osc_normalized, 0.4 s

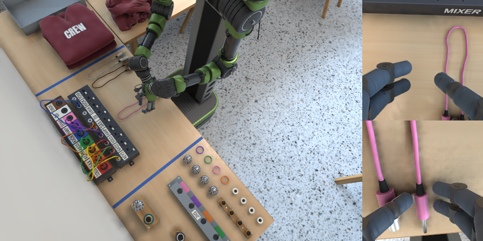R 341 21 767, -7 -1 -100, -1 -100 1, 22, tips 0 -20 145, 12 20 147, -12 19 147. L 453 120 899, 40 1 -92, -5 -100 -3, 26, tips 0 22 146, 12 -21 146, -12 -21 147. Base. Camera 693 557 2020, -29 -22 -93, -77 63 9

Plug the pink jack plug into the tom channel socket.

[-0.002, 0.002, 0.003, 0.000, 0.000, 0.000, 1.00, 0.000, 0.039, 0.000, 0.000, -0.019, 0.000, 0.000, -0.046, 0.001, -0.003, -0.002, 0.002, 0.000, 0.000, 0.000, 0.59, 0.000, 0.000, 0.000, 0.000, 0.000, 0.000, 0.000, 0.000, 0.000, 0.000, 0.000, 0.000]
